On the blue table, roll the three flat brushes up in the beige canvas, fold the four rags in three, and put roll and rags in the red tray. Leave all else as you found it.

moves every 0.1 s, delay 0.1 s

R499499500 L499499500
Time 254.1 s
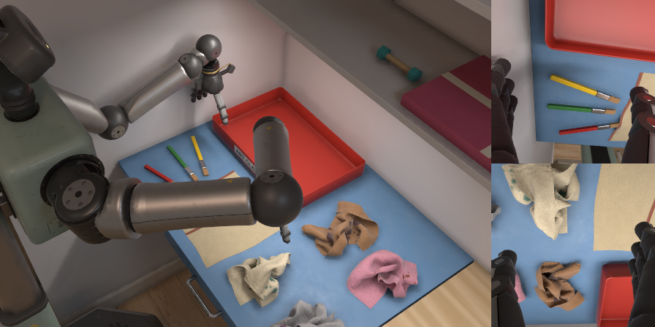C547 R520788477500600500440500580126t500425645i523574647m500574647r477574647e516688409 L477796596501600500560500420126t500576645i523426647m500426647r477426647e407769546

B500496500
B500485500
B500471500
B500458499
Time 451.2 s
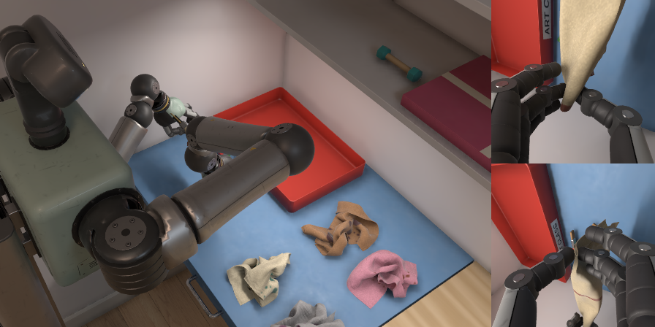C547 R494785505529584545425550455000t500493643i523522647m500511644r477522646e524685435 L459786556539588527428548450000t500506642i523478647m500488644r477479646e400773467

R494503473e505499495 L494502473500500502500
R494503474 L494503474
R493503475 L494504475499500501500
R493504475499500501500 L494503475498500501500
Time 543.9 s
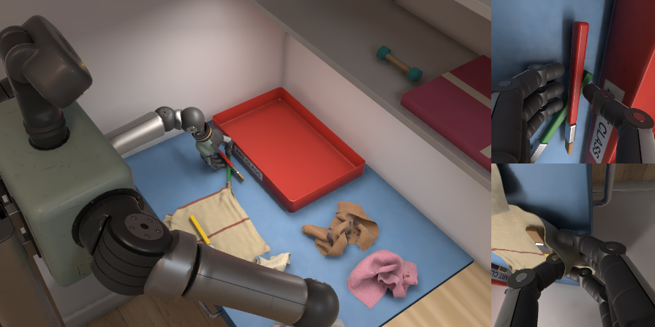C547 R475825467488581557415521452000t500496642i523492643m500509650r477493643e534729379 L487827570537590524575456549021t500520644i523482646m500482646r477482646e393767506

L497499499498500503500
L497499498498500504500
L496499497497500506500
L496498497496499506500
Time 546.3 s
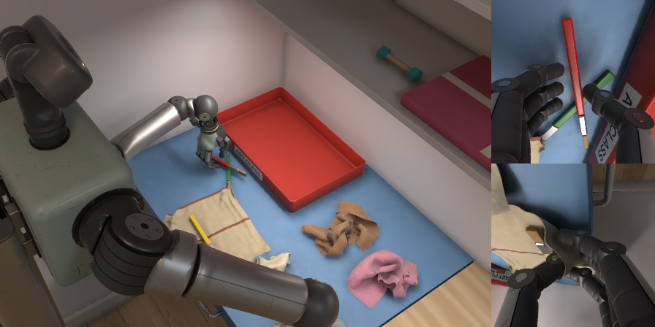C547 R475825467488581557415521452000t500496642i523492643m500509650r477493643e534729379 L482823564511599510574485566021t500520644i523481646m500482646r477482646e410766504

L502499489500491501500
L501499491500494500500
L500499494500497500500
hold
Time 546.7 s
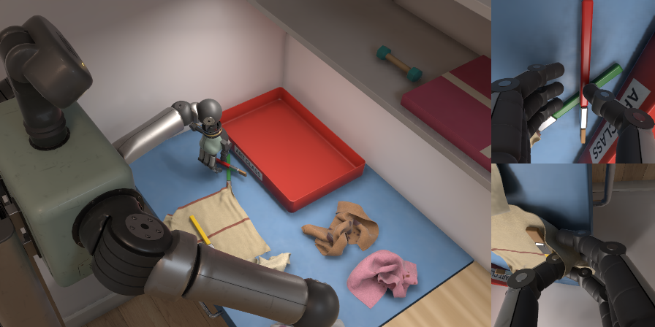C547 R475825467488581557415521452000t500496642i523492643m500509650r477493643e534729379 L483823560509599511566486574021t500520644i523481646m500482646r477482646e409767501

hold
hold
hold
L500500500
L500501500
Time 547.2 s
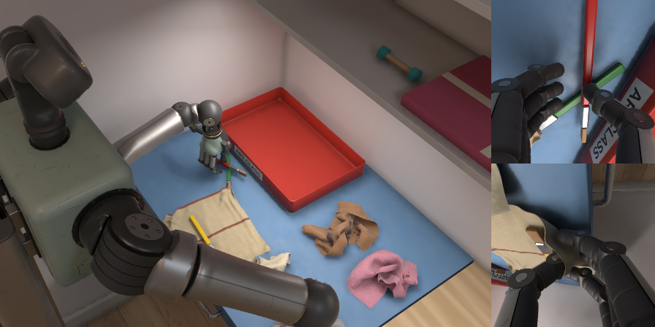C547 R475825467488581557415521452000t500496642i523492643m500509650r477493643e534729379 L484823560509599511566486574021t500520644i523481646m500482646r477482646e410766501

L499499499
Lt500500501
hold
hold
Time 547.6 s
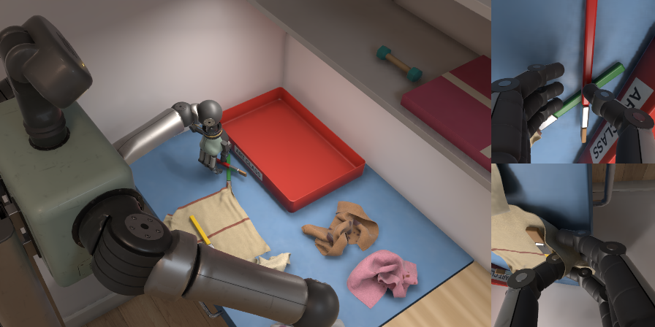C547 R475825467488581557415521452000t500496642i523492643m500509650r477493643e534729379 L484823560509599511566486574021t500520645i523481646m500482646r477482646e409767501

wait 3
L498500498
L497500497
L497500496
L497500496
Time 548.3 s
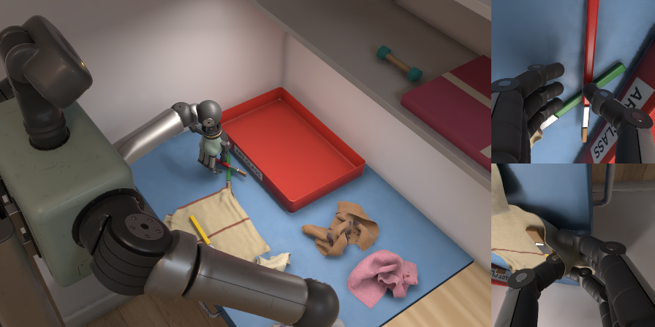C547 R475825467488581557415521452000t500496642i523492643m500509650r477493643e534729379 L483823560509599511566486574021t500520645i523481646m500482646r477482646e409767500

L496500497
L496500497t500500499
L496500496
L497500496
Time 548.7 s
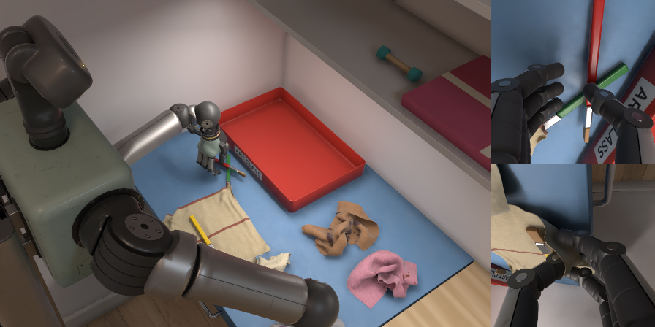C547 R475825467488581557415521452000t500496642i523492643m500509650r477493643e534729379 L482823558509599511566486574021t500521645i523481646m500482646r477482646e408768499

L497500496
L497500497
L497500497
L497499497
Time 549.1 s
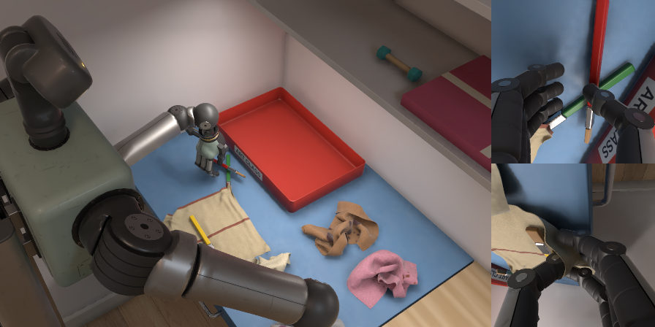C547 R475825466488581557415521452000t500496642i523492643m500509650r477493643e534729379 L481824557509599511566486574021t500520644i523481646m500482646r477482646e407768498

hold
L499499498
hold
L499499499
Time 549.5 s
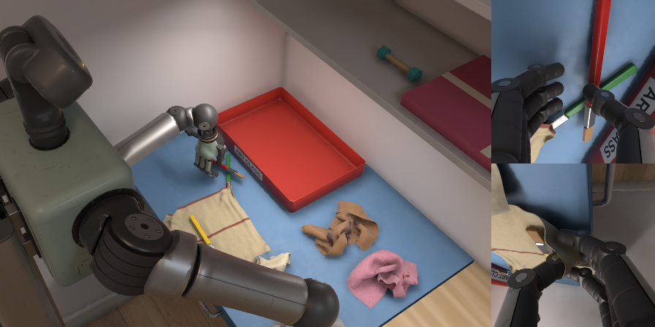C547 R475825467488581557415521452000t500496642i523492643m500509650r477493643e534729379 L480824556509599511566486574021t500520644i523481646m500482646r477482646e407769497

hold
L498500499
L498500498
L497500497
